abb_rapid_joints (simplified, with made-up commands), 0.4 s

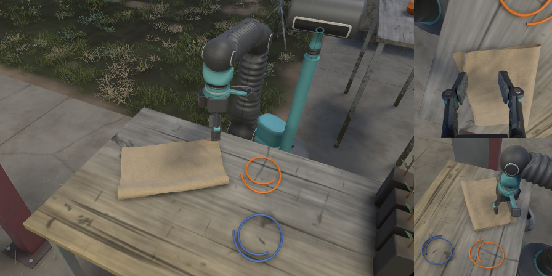R joints -27 -8 89 0 100 61, 372 159 99, 0 0 -100, 56 83 0, 50. Torso joints 155. Camera 823 641 662, -49 -56 -67, -77 64 3
MoveAbsJ [-27.0,-8.5,88.7,0.1,99.8,61.3], v10, fine, tool0;
g_MoveTo 50.1;
Set_torso [155.0];

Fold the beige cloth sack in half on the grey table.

MoveAbsJ [-26.2,-11.2,94.6,0.4,95.7,61.5], v80, fine, tool0;
g_MoveTo 39.1;
